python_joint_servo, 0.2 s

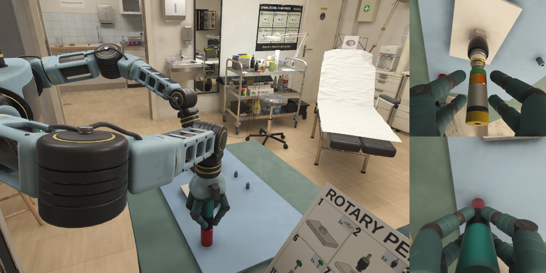R joints 102 65 -114 106 -89 76 -136, 459 -307 955, 0 0 -100, 100 -8 0, 7, tips 19 -11 131, 19 12 131, -19 14 131, -19 -13 131. L joints 102 -2 -117 65 -56 44 70, 533 -145 993, 11 -46 -88, 97 26 -1, 30, tips 19 23 131, 19 -23 131, -19 -23 131, -19 23 131. Torso joints 742. Base. Camera 221 -753 1407, 41 81 -41, 89 -45 2
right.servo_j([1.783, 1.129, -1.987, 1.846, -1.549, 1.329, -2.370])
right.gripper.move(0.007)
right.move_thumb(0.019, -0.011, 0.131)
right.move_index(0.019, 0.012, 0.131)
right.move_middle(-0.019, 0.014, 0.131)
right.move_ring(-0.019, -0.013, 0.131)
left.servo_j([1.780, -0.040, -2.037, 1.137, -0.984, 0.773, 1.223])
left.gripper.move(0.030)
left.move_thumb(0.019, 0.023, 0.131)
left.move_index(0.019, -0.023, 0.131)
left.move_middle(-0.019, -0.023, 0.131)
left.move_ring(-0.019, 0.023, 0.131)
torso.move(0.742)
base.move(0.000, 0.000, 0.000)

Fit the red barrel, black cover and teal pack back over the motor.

right.servo_j([1.788, 1.133, -1.986, 1.849, -1.547, 1.334, -2.372])
right.gripper.move(0.000)
right.move_thumb(0.019, -0.008, 0.130)
right.move_index(0.019, 0.008, 0.129)
right.move_middle(-0.019, 0.007, 0.129)
right.move_ring(-0.019, -0.007, 0.129)
left.servo_j([1.789, -0.031, -2.036, 1.150, -0.984, 0.775, 1.226])
left.gripper.move(0.035)
left.move_thumb(0.019, 0.026, 0.131)
left.move_index(0.019, -0.026, 0.131)
left.move_middle(-0.019, -0.026, 0.131)
left.move_ring(-0.019, 0.026, 0.131)
